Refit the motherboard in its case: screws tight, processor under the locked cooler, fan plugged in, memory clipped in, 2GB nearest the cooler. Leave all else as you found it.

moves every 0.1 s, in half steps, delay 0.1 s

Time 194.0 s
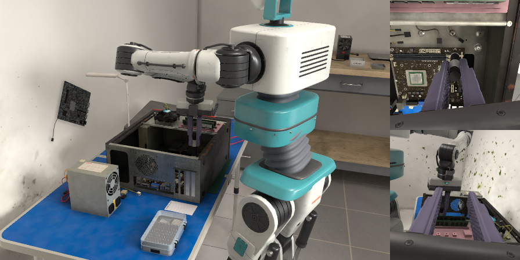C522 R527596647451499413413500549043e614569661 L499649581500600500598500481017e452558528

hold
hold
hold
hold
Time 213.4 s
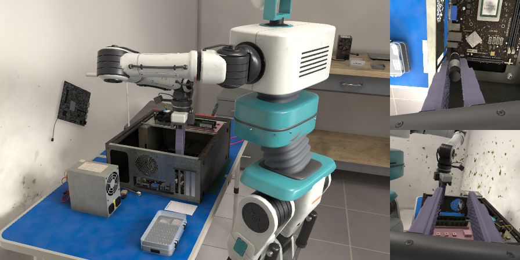C522 R527596647451499413413500549043e614569661 L487649548497599489523511597017e445555500

L501502502497604489500
L500502500498604488500
L500502500498606488500
L500502500498606488500e501484504
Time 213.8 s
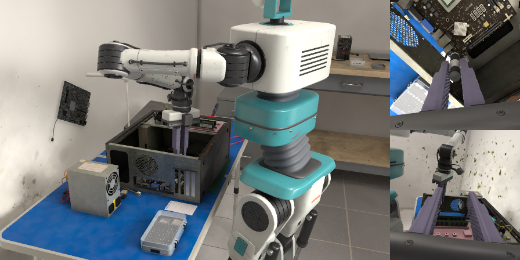C522 R527596647451499413413500549043e613569661 L487649548497599489585509551017e445553502

L501502502497604489500
L501502502497604489500
L500502500498604488500
L500502500498604488500e501486502
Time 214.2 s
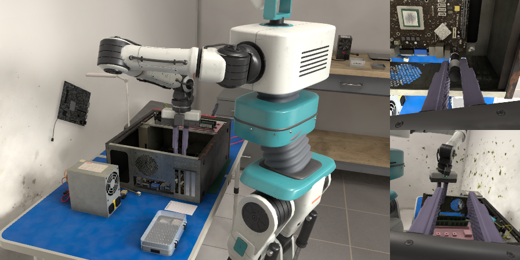C522 R527596647451499413413500549043e614569661 L487649548496599488597500474017e446550504

L500502500498604488500
L500502500498606488500
L500502500498606488500e504488507
L501502502497598489500
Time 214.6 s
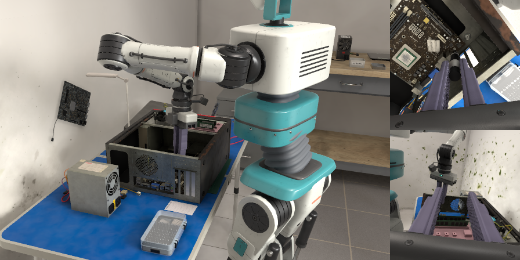C522 R527596647451499413413500549043e614569661 L487649548496599489549492413017e446547504

L502502501498560494500
L500502500501520498500
hold
hold
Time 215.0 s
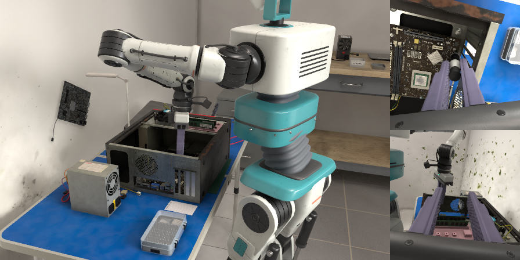C522 R527596647451499413413500549043e614569661 L487649548496599489503489401017e446545506

hold
hold
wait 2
L501496502
L502490501501492502500
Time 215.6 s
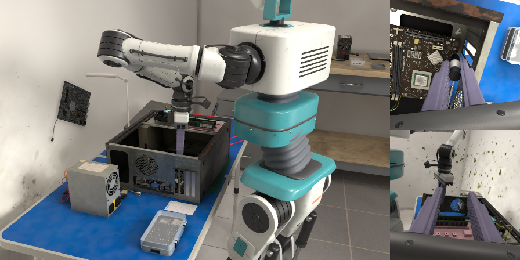C522 R527596647451499413413500549043e614569661 L487649548496599489503489401017e446545505

L502492501502456506500
L501496502503416510500
L496500501503398510500e498506494
L497500503503396510500
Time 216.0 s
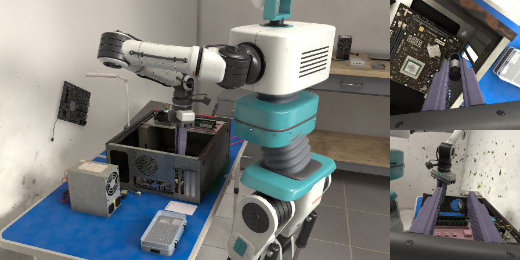C522 R527596647451499413413500549043e614569661 L487647548496599489545492411017e446546505

L501500502503396511500
L504500499504396513500
L500500500503396511500e498508492
L498500501503394511500
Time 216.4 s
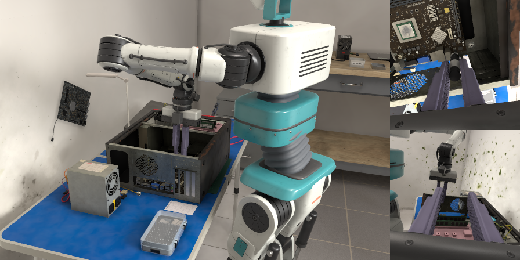C522 R527596647451499413413500549043e614569661 L487648548496599489595500470017e446549504

L498500501503394511500
L500500500503396511500e498508492
L500500500503396511500
L502500499504396513500
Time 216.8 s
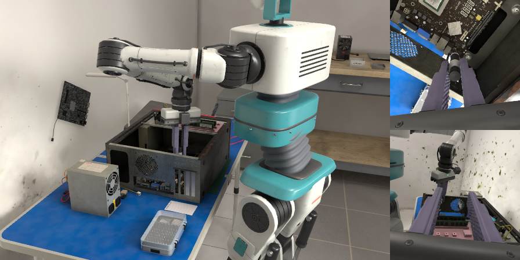C522 R527596647451499413413500549043e614569661 L487648548497599489588508548017e445551502

L502500499504396513500e499510498
L500498500503396511500
L500498500503396511500
L498500499503402510500e500508494
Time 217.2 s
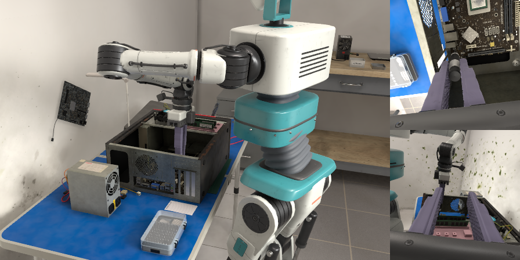C522 R527596647451499413413500549043e614570661 L487647549496599489526511596017e445553501

L498500501502440506500
L498500501501478502500
hold
hold
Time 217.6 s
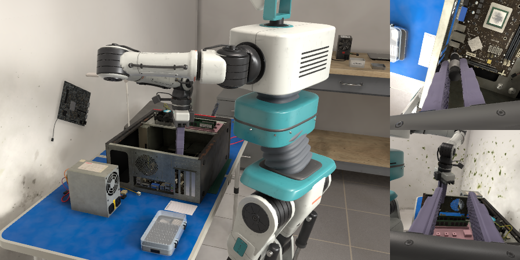C522 R527596647451499413413500549043e614569661 L486647548497599489489511599017e445554500

L500502500
L500504500
L500504500
L500504500
L500506500
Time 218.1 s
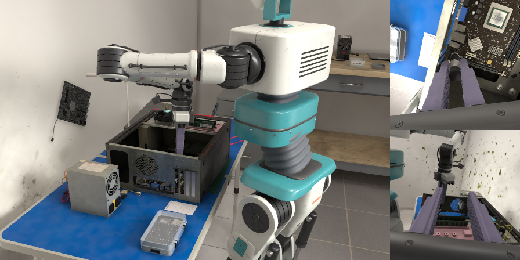C522 R527596647451499413413500549043e614569661 L486648548497599489489510599017e445555500

L502504499500508500500
L502502499499546496500
L500502500497584490500
L500502500497600489500e499484504
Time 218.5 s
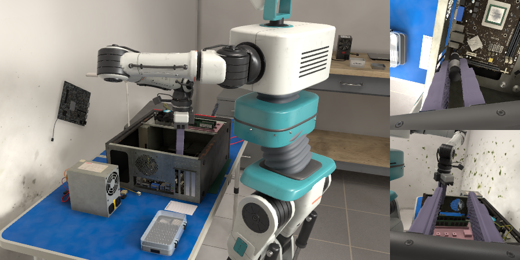C522 R527596647451499413413500549043e614569661 L487649548496599489504511599017e445555501

L502502499497604489500
L500502500497604489500
L500502500497604489500
L500502500497604489500e502488506
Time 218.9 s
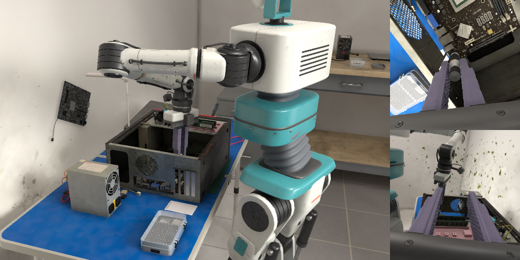C522 R527596647451499413413500549043e614569661 L487649548496599489573510567017e445552503

L502502499497606489500
L500502500497606489500e502488506
L499502498498604488500
L500502500497604489500e499484504
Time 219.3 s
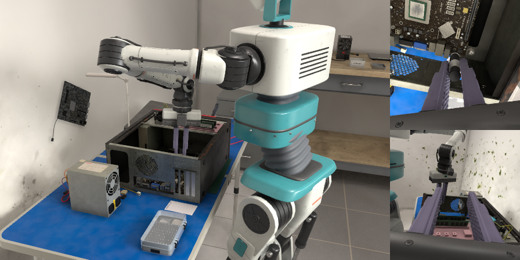C522 R527596647451499413413500549043e614570661 L487649548496599489600503493017e446550504

L500502500497604489500
L498502501497604489500
L500502500497604489500e502486506
L501502502497604489500
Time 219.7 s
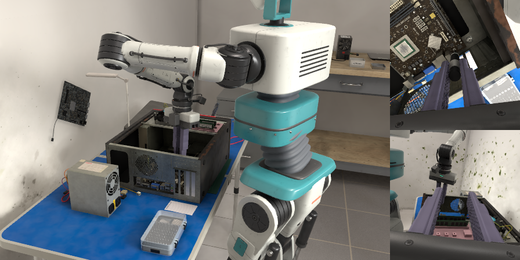C522 R527596647451499413413500549043e614569661 L487649548496599489565494424017e446547505

L499502502497598489500
L498502501500560492500
L500502500501520498500
hold
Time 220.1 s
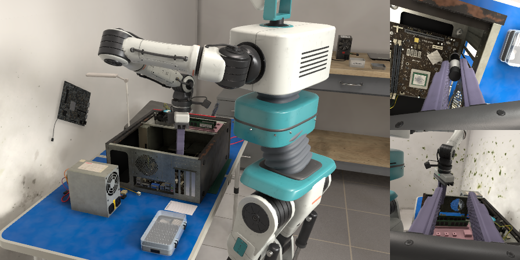C522 R527596647451499413413500549043e614569661 L487649548497599488505489401017e446545506

hold
hold
hold
hold
hold
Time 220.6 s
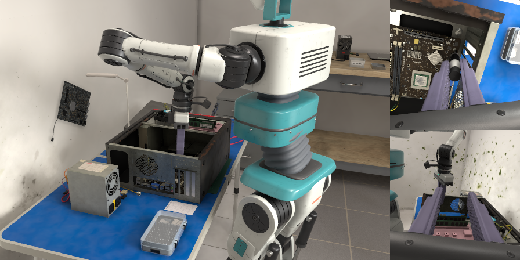C522 R527596647451499413413500549043e614569661 L487649548496599489503489401017e446545506

L501496502
L498490501502492499500
L498492501503456503500e503496497
L501496502503416510500
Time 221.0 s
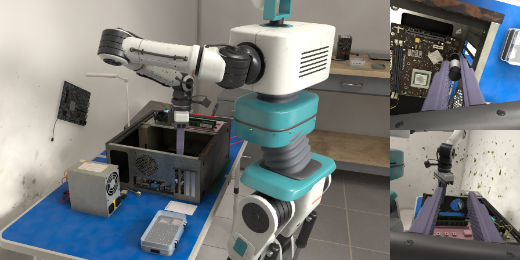C522 R527596647451499413413500549043e614569661 L487648548497599489510490401017e446544505

L502500501503398511500
L501500502503396511500
L500500500503396511500e496508493
L501500502503394511500
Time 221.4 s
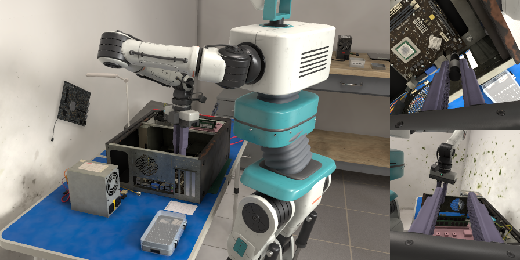C522 R527596647451499413413500549043e614569661 L487648548496599489576496435017e446546505

L498500501503394511500
L498500499503396511500e500510494
L498500499505396511500
L500500500503396511500
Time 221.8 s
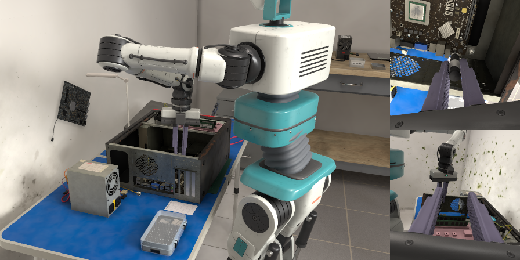C522 R527596647451499413413500549043e614569661 L487648548497599489599504510017e446548504

L500500500503396511500e499508498
L500500500503396511500
L502500499503396511500
L500500500503396511500e499508496
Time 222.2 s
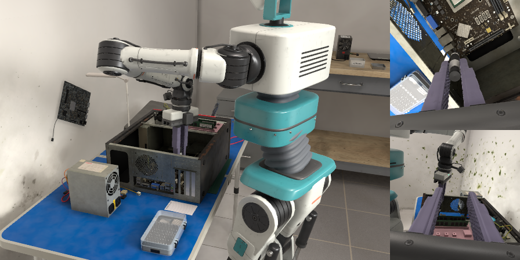C522 R527596647451499413413500549043e614569661 L487648548497599489562510578017e445551502

L499500498503396511500
L499500498503402511500
L500500500502438506500
hold
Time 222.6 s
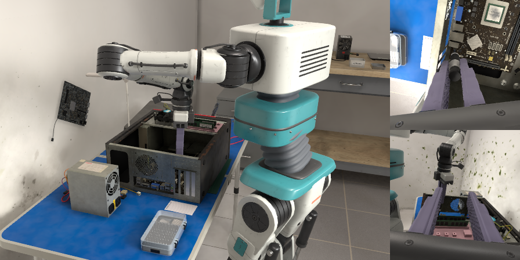C522 R527596647451499413413500549043e614569661 L487648548496599490493510599017e445553500

hold
hold
L498500499
L498502499
L500504500
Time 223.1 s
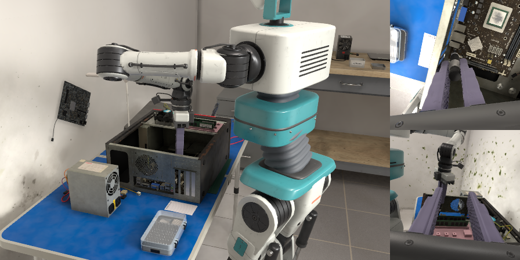C522 R527596647451499413413500549043e614569661 L486648548497599490490510599017e445554500

L500506500
L499504498
L501504498500506500500
Re502500499 L502504499499544496500e502490512
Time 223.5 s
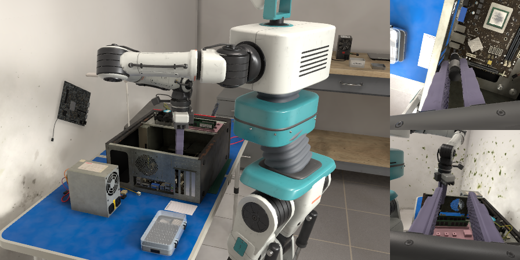C522 R527596647451499413413500549043e614569661 L486649548497599490490510599017e445554500

L501502502495584491500
L501502502495602489500
L500502500497604489500
L499502498498604488500e504486507
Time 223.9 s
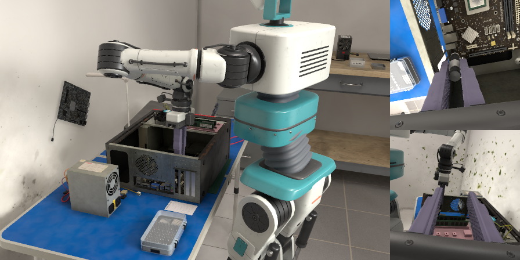C522 R527596647451499413413500549043e614569661 L486649548496599489550511586017e445552502

L502502499497606489500
L500502500497606489500
L500504500497604489500e500488506
L500502500497604489500
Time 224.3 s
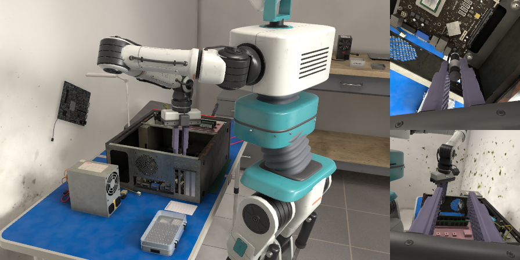C522 R527596647451499413413500549043e614570661 L487649548497599489597506523017e446550503

L500502500497604489500
L500502500497604489500e502488506
L500502500497604489500
L500502500497606489500
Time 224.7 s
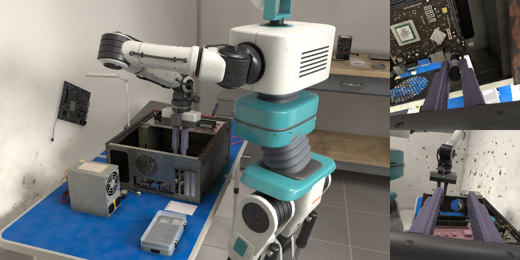C522 R527596647451499413413500549043e614569661 L487649548496599489585497447017e446547505

L499502498498606488500
L499502498498604488500e500506494
L498502501497596489500
L498502501498560492500
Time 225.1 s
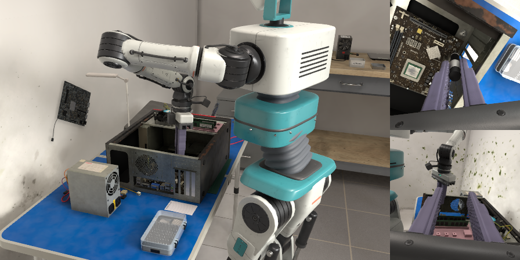C522 R527596647451499413413500549043e614569661 L487649548496599489521490403017e446546505

L501502502499522498500
hold
hold
hold
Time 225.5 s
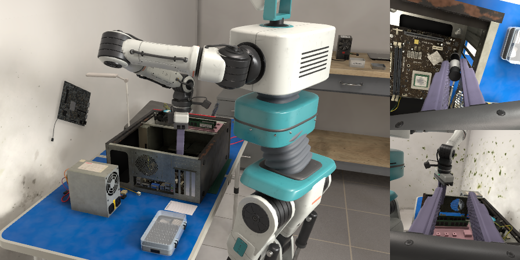C522 R527596647451499413413500549043e614569661 L487649548496599489503489401017e446546506

hold
hold
hold
L500496500
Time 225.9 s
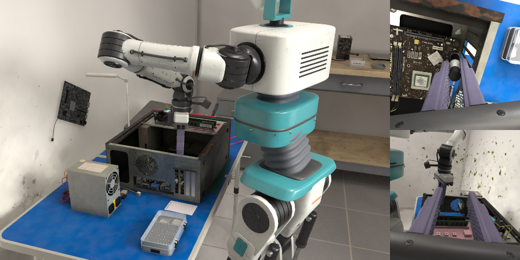C522 R527596647451499413413500549043e614569661 L487649548496599489503489401017e446546506

L500490500502490501500
L500492500504454505500
L501496502503416510500
L499500502503398510500
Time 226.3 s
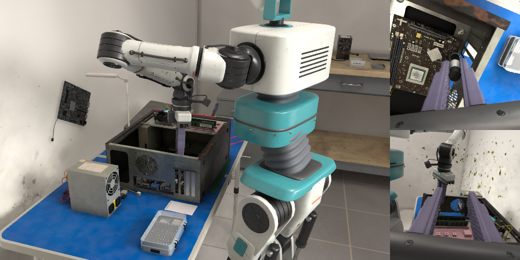C522 R527596647451499413413500549043e614569661 L487648548496599490527491404017e446546504

L499500502503396511500e499510498
L500500500503396511500
L501498502503396511500
L498500501503396511500e498510494
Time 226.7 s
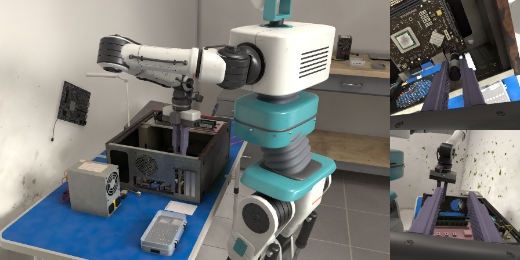C522 R527596647451499413413500549043e614570661 L487648548497599489588498452017e446549503

L498500501503396511500
L500500500503396511500e498508494
L500500500503394511500
L498500501503394511500
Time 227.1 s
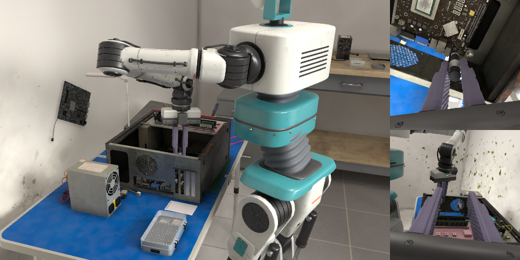C522 R527596647451499413413500549043e614569661 L486648548497599489596506529017e445551502

L499500498503396511500e500510494
L502500499504396513500
L500500500503396511500
L500500500503396511500e499508496
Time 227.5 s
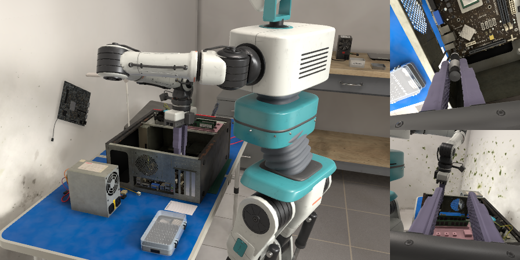C522 R527596647451499413413500549043e614570661 L487648548496599489545511589017e445554501

L500500500503402511500
L500500500502440508500
L499500498501480502500
hold
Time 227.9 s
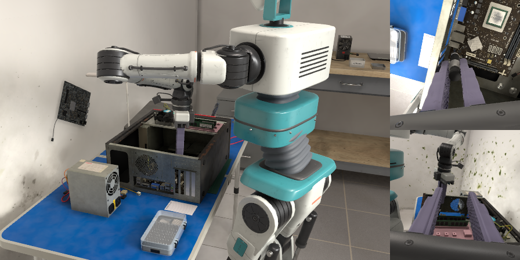C522 R527596647451499413413500549043e614569661 L486648548496599489490510599017e445556500

hold
L500502500
L502504499
L502504499
L499504498
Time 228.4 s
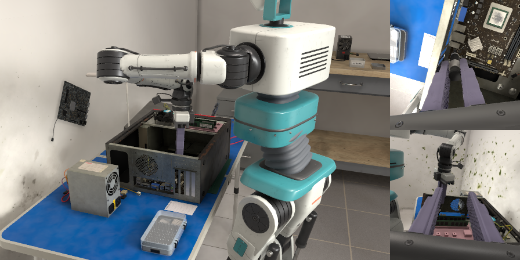C522 R527596647451499413413500549043e614569661 L486648548496599489490510599017e445556499

L499506498
L498504501499506498500
L498502501498544494500
L500502500498584492500e500488508
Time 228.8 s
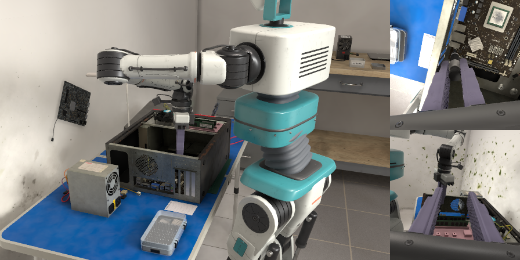C522 R527596647451499413413500549043e614569661 L486649548497599489492510599017e445557499

L502502499497602490500
L499502502497604489500
L500502500497604489500e500484506
L501502502497604489500
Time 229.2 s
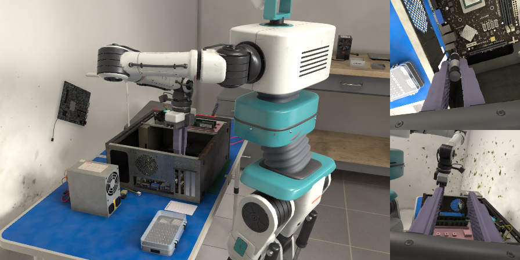C522 R527596647451499413413500549043e614569661 L486649548497599489559511580017e445554501

L501502502497604489500
L499502498498604488500
L500502500498606488500e501484504
L501502502497606489500
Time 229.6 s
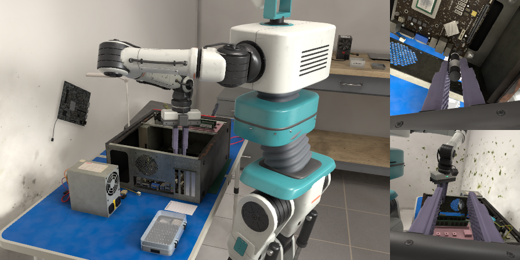C522 R527596647451499413413500549043e614569661 L486649548497599489599505514017e445552502

L501502502497604489500
L499502498498604488500e504488505
L499502498498604488500
L501502502497604489500
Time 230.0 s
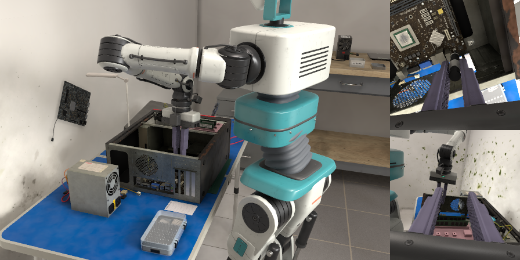C522 R527596647451499413413500549043e614569661 L487649548497599489579496439017e446548504

L500502500497604489500e503488511
L501502498499598490500
L501502498500560494500
L501502502499520498500
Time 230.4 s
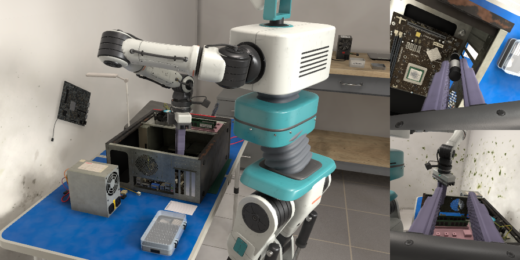C522 R527596647451499413413500549043e614569661 L487649548496599489513490401017e446546505

hold
hold
L500502500
hold
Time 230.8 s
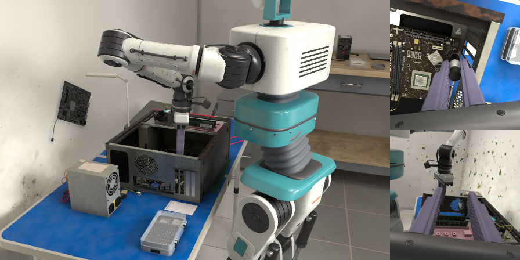C522 R527596647451499413413500549043e614569661 L487649548496599489504489401017e446545506

hold
hold
L501496502
L499490502500492500500
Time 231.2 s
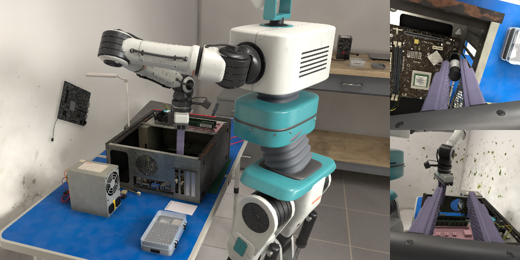C522 R527596647451499413413500549043e614569661 L487649548496599489503489401017e446545506

L499492502501456504500
L501496502503416510500
L500500500503398511500e499510496
L499500498505396511500
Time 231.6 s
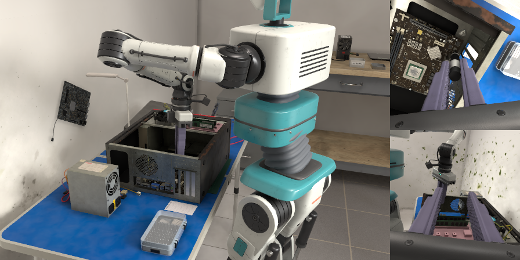C522 R527596647451499413413500549043e614569661 L487648548496599489536491407017e446546505

L499500498505396511500e500508492
L500500500503396511500
L501500502503396511500
L501500502503394511500e499512496
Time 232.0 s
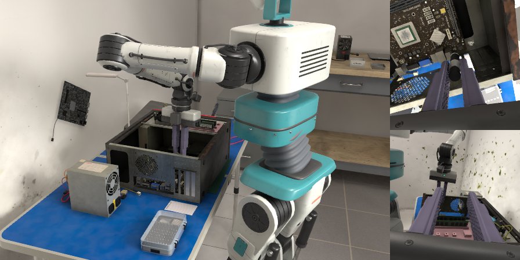C522 R527596647451499413413500549043e614569661 L487648548497599489592499461017e446548503

L500500500503394511500
L500500500503396511500
L500500500503396511500e499506496
L498500501503396511500
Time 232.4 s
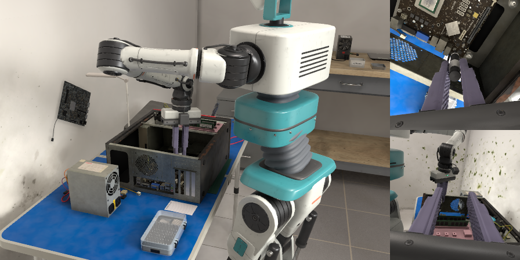C522 R527596647451499413413500549043e614569661 L487648548497599489592507539017e445551502

L500498500503396511500
L499500498503396511500
L500500500503396511500e499506496
L502500499503402511500
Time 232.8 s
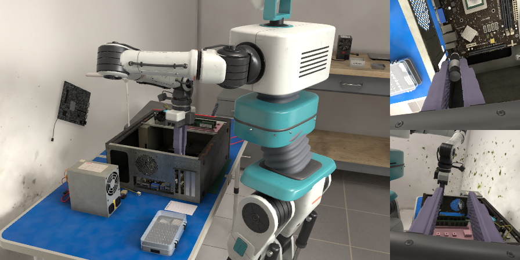C522 R527596647451499413413500549043e614569661 L486648548497599490536511593017e445554500

L500500500502440508500
L499500498501480502500
hold
hold
